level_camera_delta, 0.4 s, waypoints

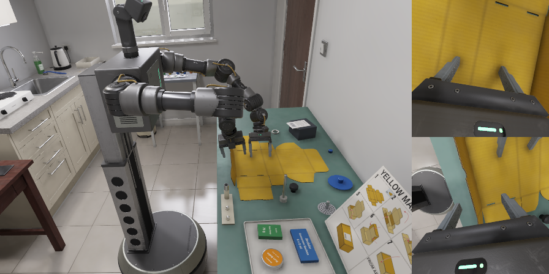R 89 718 1071, 16 96 23, 99 -16 -4, 90. L 237 811 1182, -1 86 -51, -100 0 3, 88. Base. Camera 829, -3 50 87, 100 7 0

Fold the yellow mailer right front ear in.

R430515450502499496500 L495516500501500500502 B500500500
